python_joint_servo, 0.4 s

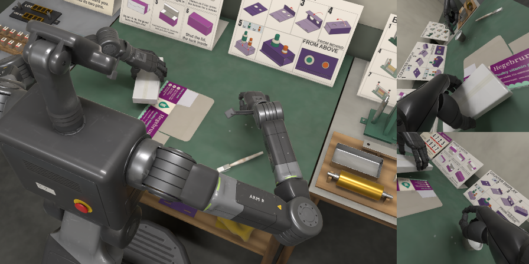R joints 26 61 -31 113 60 -49 11, 471 -257 901, 14 14 -98, 88 44 19, 0, tips 32 78 95, 29 110 121, 5 40 64, -10 38 59, -22 37 54. L joints 50 40 -55 104 59 -62 -22, 494 117 881, 24 10 -97, -38 93 0, 79, tips 15 0 125, 21 -94 125, 4 -95 125, -12 -95 121, -27 -92 108. Torso joints 310. Base. Camera -380 -461 1976, 54 24 -81, 42 -91 1
right.servo_j([0.452, 1.063, -0.542, 1.977, 1.045, -0.858, 0.190])
right.gripper.move(0.000)
right.move_thumb(0.032, 0.078, 0.095)
right.move_index(0.029, 0.110, 0.121)
right.move_middle(0.005, 0.040, 0.064)
right.move_ring(-0.010, 0.038, 0.059)
right.move_little(-0.022, 0.037, 0.054)
left.servo_j([0.866, 0.704, -0.960, 1.819, 1.032, -1.074, -0.376])
left.gripper.move(0.079)
left.move_thumb(0.015, 0.000, 0.125)
left.move_index(0.021, -0.094, 0.125)
left.move_middle(0.004, -0.095, 0.125)
left.move_ring(-0.012, -0.095, 0.121)
left.move_little(-0.027, -0.092, 0.108)
torso.move(0.310)
base.move(0.000, 0.000, 0.000)

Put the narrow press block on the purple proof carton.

right.move_thumb(0.033, 0.078, 0.095)
right.move_index(0.029, 0.109, 0.121)
left.servo_j([0.860, 0.712, -1.005, 1.915, 1.201, -1.089, -0.632])
left.gripper.move(0.064)
left.move_thumb(0.014, -0.040, 0.121)
left.move_index(0.020, -0.068, 0.124)
left.move_middle(0.004, -0.085, 0.125)
left.move_ring(-0.013, -0.088, 0.121)
